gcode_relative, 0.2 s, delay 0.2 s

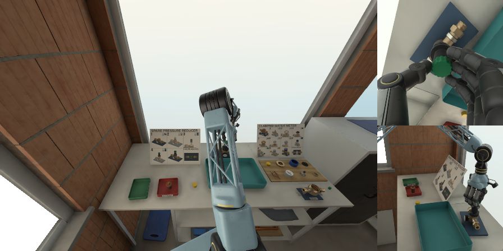R 679 -431 155, 0 0 -100, -100 -8 0, 34, tips 0 -26 176, 30 20 177, 0 31 179, -30 22 177. Camera 23 171 857, 78 -30 -55, -36 -93 0

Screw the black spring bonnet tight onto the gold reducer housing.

G91 G1 X-0.2 Y-0.6 Z-0.1 A0.5 B-0.3 C-9.8 S19.2
M100 (thumb) 0.0 1.8 0.0
M100 (index) 0.0 -1.4 0.0
